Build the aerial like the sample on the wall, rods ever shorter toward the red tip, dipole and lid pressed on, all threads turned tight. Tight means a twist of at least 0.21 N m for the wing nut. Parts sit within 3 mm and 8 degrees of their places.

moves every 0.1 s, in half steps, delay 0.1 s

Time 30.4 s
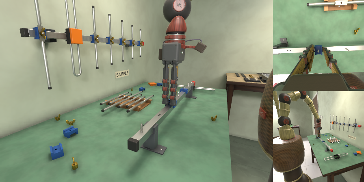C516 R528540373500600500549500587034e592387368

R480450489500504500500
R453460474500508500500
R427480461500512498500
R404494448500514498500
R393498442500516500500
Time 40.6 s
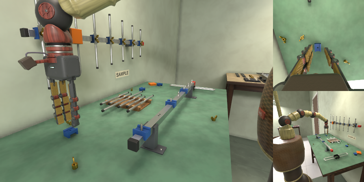C516 R447550353501600500584499446041e547446357

hold
R504498501500500500500
hold
hold
R505500503
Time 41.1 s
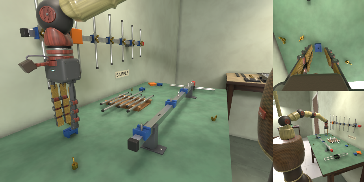C516 R447551353500600500584500446041e547447357

R505504505
R505514505
R505518503500500500479
R506516501
R506508501
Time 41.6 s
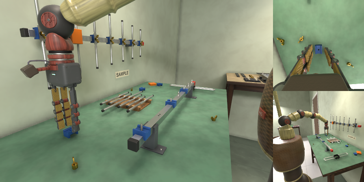C516 R447555353500600500584500446041e547449357

hold
hold
hold
hold
hold
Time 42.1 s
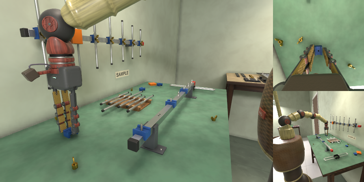C516 R447556353500600500584500446027e547450357

hold
hold
hold
R504488499
R504474501
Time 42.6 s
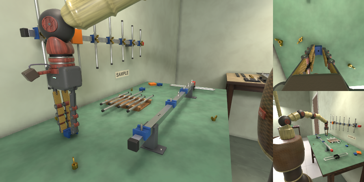C516 R447556353500600500584500446025e547450357

R508442502500498502500
R515416506500496502500
R533398515500486500500
R556402525500474498500
R576424534500464498500
